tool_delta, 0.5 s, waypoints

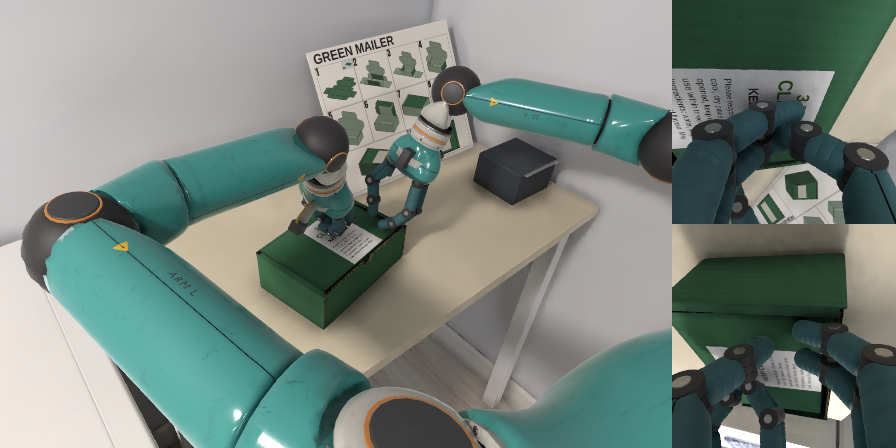R 85 522 659, -42 90 -14, 70 22 -68, 13, tips 0 -16 145, 12 14 146, -12 15 147. L -4 528 641, 5 90 44, -81 -22 55, 0, tips 0 0 141, 12 5 142, -12 3 143. Base. Camera 617, 1 64 77, 100 -2 0

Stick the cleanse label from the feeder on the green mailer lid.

R503501505500500500504t500501500i500508503m500500500 L501509505500500500500t500479485i500515490m500518489 B500500500
